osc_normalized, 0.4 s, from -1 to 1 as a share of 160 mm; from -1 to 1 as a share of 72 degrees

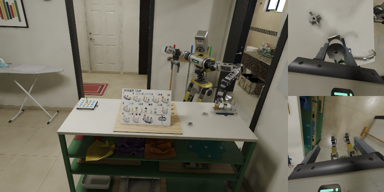R 404 7 263, 0 0 -100, 0 -100 0, 110. L 291 591 118, 7 -11 -99, -85 -52 0, 49. Base. Camera 1630 1687 927, -40 -80 -44, -90 44 3

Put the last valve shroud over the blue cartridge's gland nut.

[0.000, 0.000, 0.000, 0.000, 0.000, 0.000, -1.00, 0.000, 0.000, -0.043, 0.000, 0.000, 0.000, 0.26, 0.000, 0.000, 0.000]
